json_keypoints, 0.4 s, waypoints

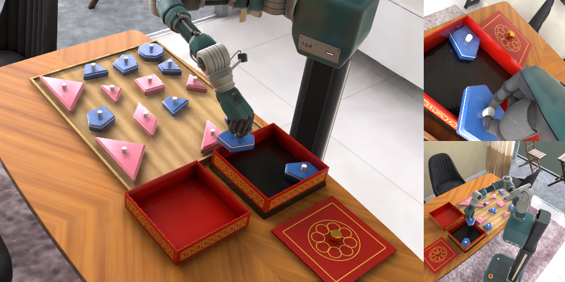R 454 -47 866, -1 0 -100, 21 98 -1, 3, tips 15 34 124, 16 59 125, 7 45 62, -10 43 56, -22 42 51. Base. Camera 1622 486 1909, -68 -35 -65, -53 84 9
{"arm": {"points": [455.3, -46.6, 986.3, 451.6, -58.2, 866.4, 456.4, -35.7, 866.3], "thumb": [14.8, 33.9, 123.6], "index": [15.9, 59.2, 124.6], "middle": [6.8, 44.7, 62.4], "ring": [-10.4, 42.7, 56.0], "little": [-22.0, 41.8, 51.3]}, "base": [0.0, 0.0, 0.000]}

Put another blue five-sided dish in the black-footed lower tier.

{"arm": {"points": [477.3, -26.0, 979.0, 474.7, -36.3, 859.1, 479.1, -16.8, 859.0], "thumb": [16.9, 41.0, 121.6], "index": [16.7, 54.0, 123.0], "middle": [6.8, 44.7, 62.3], "ring": [-10.2, 42.6, 56.1], "little": [-21.3, 40.9, 52.0]}, "base": [0.0, 0.1, 0.000]}
